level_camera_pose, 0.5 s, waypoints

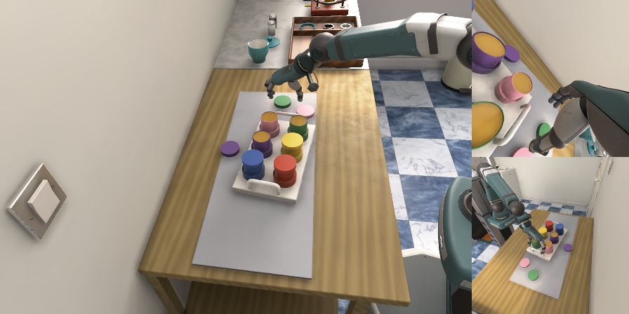R 96 680 910, 10 97 24, -93 1 36, 78, tips 15 0 124, 21 94 126, 4 93 126. Base. Camera 806, -7 72 69, 100 10 0
R524670478510597524407501536078t500500500i500500500m500500500 B500500500

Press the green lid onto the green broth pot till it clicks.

R524682503513596525411500545078
